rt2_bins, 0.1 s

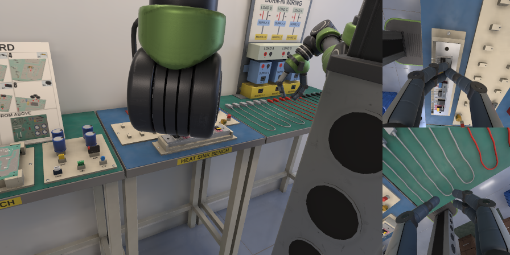R 392 -410 113, 0 0 -100, -50 -87 0, 24, tips 0 -21 146, 12 20 147, -12 20 147. L 384 61 55, 0 0 -100, 100 1 0, 0, tips 0 7 145, 12 -5 147, -12 -6 146. Base. Camera -227 386 392, 77 -46 -43, -48 -87 7

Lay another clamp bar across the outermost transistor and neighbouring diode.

0 128 128 128 128 128 128 206 128 128 128 128 128 128 128 128 128 128 128 128 128 128 128 255 128 132 129 128 124 128 128 125 128 128 128 128
